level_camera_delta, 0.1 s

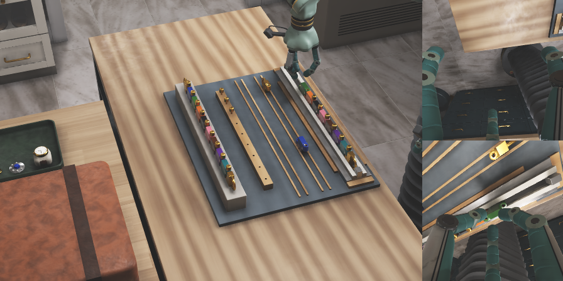R 228 1146 1539, 2 100 -3, 69 1 72, 21, tips 0 -19 147, 16 9 146, -16 10 147. L 463 961 957, 0 100 0, -64 0 77, 142, tips 0 82 147, 71 -41 147, -71 -41 147. Base. Camera 2136, -1 67 74, 100 2 0

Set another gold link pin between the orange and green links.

R442502473501499500501t500499500i501500500m501500500 L499500500500500500500 B500500500
